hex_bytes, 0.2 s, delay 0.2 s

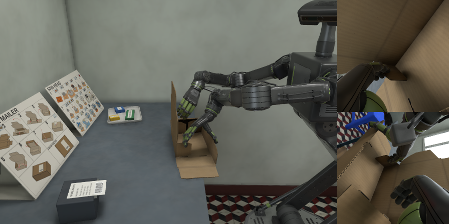R 70 489 1217, -55 84 -3, -4 -7 -100, 54, tips 16 11 124, 19 83 125, 4 78 125, -13 77 122, -27 78 109. L 133 550 1022, 8 90 -43, 99 -2 15, 96, tips 15 23 117, 23 -117 118, 2 -116 120, -12 -117 115, -28 -114 95. Base. Camera 605, -1 36 93, 100 2 0

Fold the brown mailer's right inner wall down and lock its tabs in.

7D797C71377391391C6DD8008008008008008008008008008008008008008008008008008008008008000008008008007FF80D80080D803800800800800800800800800800800
